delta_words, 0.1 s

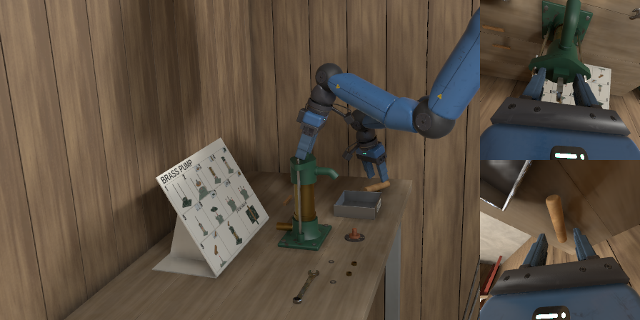R 435 649 1979, 29 94 19, -56 0 83, 52. L 154 453 1639, -32 94 13, -36 0 -93, 54. Base. Camera 1497, -2 27 96, 100 6 0

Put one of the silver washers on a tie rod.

R right 0 L up 3 tipaway 0 B500500500
